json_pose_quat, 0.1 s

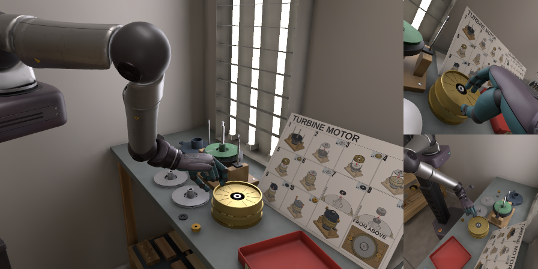R 443 -278 106, 32 -30 -90, 63 -64 44, 32, tips 15 23 124, 24 70 126, 6 70 125, -10 41 60, -22 40 54. Base. Camera -192 -754 572, 72 59 -37, 63 -78 -1
{"arm": {"position": [0.443, -0.278, 0.106], "rotation": [0.206, 0.901, 0.371, 0.092], "gripper": 0.032, "thumb": [0.015, 0.023, 0.124], "index": [0.024, 0.070, 0.126], "middle": [0.006, 0.070, 0.125], "ring": [-0.010, 0.041, 0.060], "little": [-0.022, 0.040, 0.054]}, "base": [0.000, 0.000, 0.000]}

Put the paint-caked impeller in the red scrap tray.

{"arm": {"position": [0.471, -0.264, 0.158], "rotation": [0.157, 0.903, 0.394, 0.066], "gripper": 0.033, "thumb": [0.015, 0.022, 0.124], "index": [0.024, 0.071, 0.125], "middle": [0.006, 0.071, 0.125], "ring": [-0.010, 0.041, 0.064], "little": [-0.021, 0.039, 0.057]}}
